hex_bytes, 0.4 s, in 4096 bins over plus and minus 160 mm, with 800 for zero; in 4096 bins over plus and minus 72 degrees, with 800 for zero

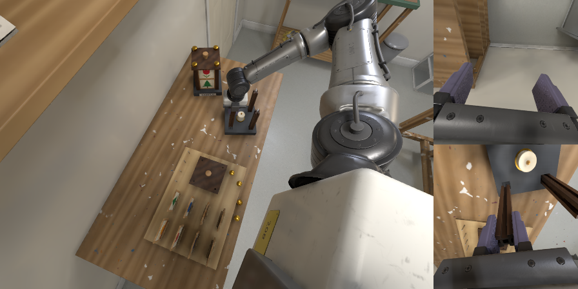R 73 655 426, -1 100 0, 100 1 -2, 21. L -346 573 -460, 0 100 0, -46 0 -89, 94. Base. Head -62 68. Camera 861, 0 93 37, 100 0 0

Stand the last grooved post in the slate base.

7E87F094E7FF7EF7FFFF8800800800800800800000800800800800800
